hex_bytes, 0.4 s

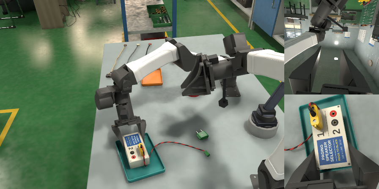R -70 671 630, 16 80 -57, -96 0 -27, 65. L 107 490 685, -98 20 3, -5 -14 -99, 48. Camera 701, -4 59 81, 100 6 0

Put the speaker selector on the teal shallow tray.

7E87F282481481580D0008008008008008008005D5
